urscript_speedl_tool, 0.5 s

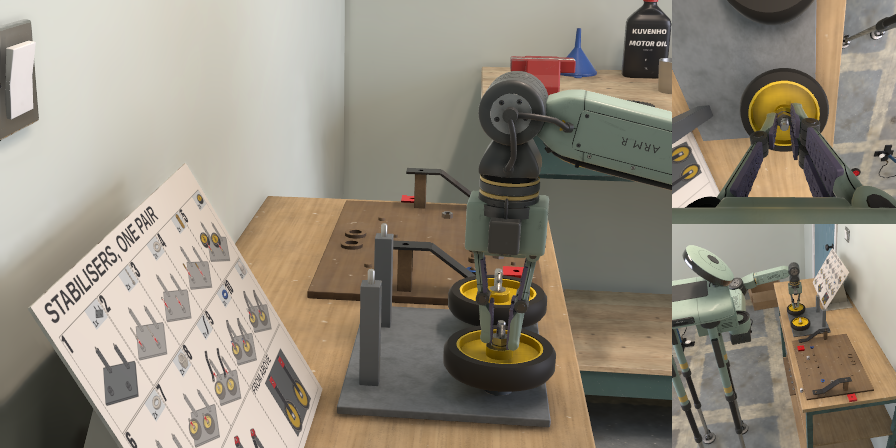R 184 462 1090, -1 100 0, 98 1 -22, 16. Base. Camera 551, 0 30 95, 100 0 0

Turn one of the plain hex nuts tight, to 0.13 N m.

speedl(in_tool([0.000, 0.000, 0.000, 0.00, 0.01, 2.01]), a=5)
rq_move(239)
set_base([0.000, 0.000, 0.000])
